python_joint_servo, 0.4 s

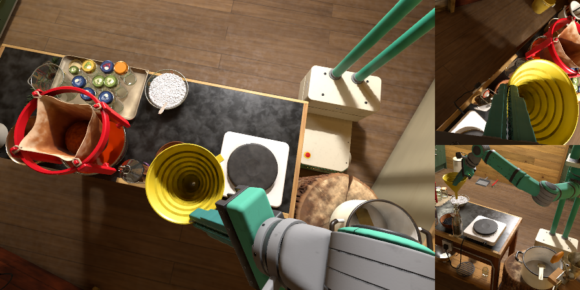R joints 15 101 71 79 90 75 132, 461 -672 1252, 4 -59 -81, -77 -54 35, 4. Camera 404 -650 1660, -20 -4 -98, -20 98 0
arm.servo_j([0.270, 1.757, 1.239, 1.384, 1.566, 1.309, 2.303])
arm.gripper.move(0.004)

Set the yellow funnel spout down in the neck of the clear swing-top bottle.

arm.servo_j([0.253, 1.729, 1.254, 1.403, 1.587, 1.280, 2.308])
arm.gripper.move(0.000)
